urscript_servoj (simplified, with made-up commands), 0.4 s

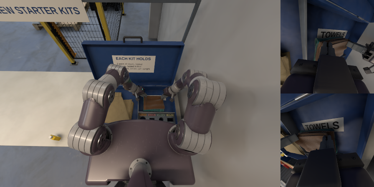R joints 15 51 63 45 43 34 -51, 434 -198 870, 1 39 -92, -5 -92 -39, 4. L joints -15 66 37 63 87 34 -66, 448 -43 874, 3 -58 -81, 2 -81 58, 6. Torso joints 892. Base. Head 0 62. Camera 8 -1 1749, 47 0 -88, 0 -100 0
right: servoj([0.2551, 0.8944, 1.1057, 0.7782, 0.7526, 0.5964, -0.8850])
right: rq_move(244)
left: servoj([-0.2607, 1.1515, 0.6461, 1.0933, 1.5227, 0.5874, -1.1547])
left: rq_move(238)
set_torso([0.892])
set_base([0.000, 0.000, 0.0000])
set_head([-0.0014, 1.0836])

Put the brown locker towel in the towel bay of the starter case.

right: servoj([0.2555, 0.9318, 1.0960, 0.7521, 0.7538, 0.5935, -0.8990])
right: rq_move(255)
left: servoj([-0.2723, 1.1836, 0.6014, 1.0864, 1.4593, 0.5623, -1.0958])
left: rq_move(239)
